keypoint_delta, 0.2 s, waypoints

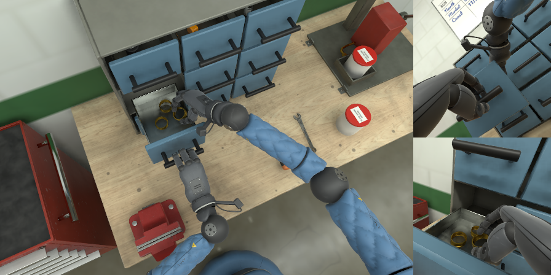R -63 868 411, -48 88 -3, -45 -22 86, 32, tips 17 23 124, 25 66 124, 6 76 125, -14 43 57. L -35 862 265, -32 64 70, 27 77 -58, 9, tips 17 -38 123, 25 -63 124, 6 -63 124, -14 -65 121. Camera 1111, 2 93 36, 100 -2 0

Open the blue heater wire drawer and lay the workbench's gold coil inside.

R499529500495497511507503488t499507499i500502501m500492498r500499503 L501498499497494506502508496t506466482i498518492m500510496r500504499
